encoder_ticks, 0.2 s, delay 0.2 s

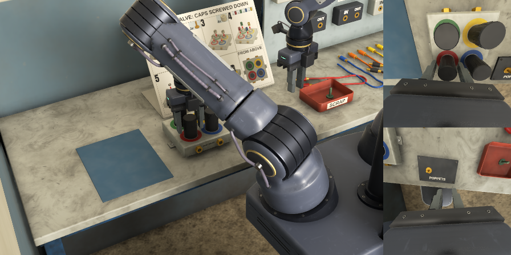R joints -29 30 -14 114 -18 44 21, 399 -118 154, 0 0 -100, 15 -99 0, 24. L joints 15 48 26 97 -52 53 -147, 490 176 75, 0 0 -100, -15 -99 0, 52. Torso joints 527. Base. Camera -525 679 860, 73 -37 -57, -48 -88 -5
1719,2388,1886,3341,1848,2553,2283,24,2215,2594,2338,3156,1454,2649,376,52,527,0,0,2048

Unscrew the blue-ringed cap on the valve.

1719,2388,1886,3341,1848,2553,2283,24,2217,2550,2376,3155,1486,2695,314,52,527,0,0,2048
